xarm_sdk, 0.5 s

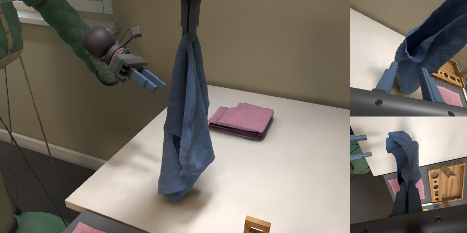R 749 -89 442, -1 -8 -100, 99 -16 0, 2. L 641 9 274, 87 -25 -42, -14 -95 27, 42. Base. Camera 903 -763 622, -23 85 -47, 96 26 0
right.set_servo_cartesian([749.0, -89.3, 441.6, 179.9, 4.9, 80.6])
right.set_gripper_position(19)
left.set_servo_cartesian([641.5, 8.5, 273.9, 147.1, -59.7, 20.7])
left.set_gripper_position(323)
base.move(0.0, 0.0, 0.0)

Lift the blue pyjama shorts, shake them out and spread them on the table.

right.set_servo_cartesian([748.9, -89.4, 442.0, 179.9, 4.9, 80.6])
right.set_gripper_position(42)
left.set_servo_cartesian([674.0, 11.7, 274.8, 135.2, -44.2, 40.2])
left.set_gripper_position(292)
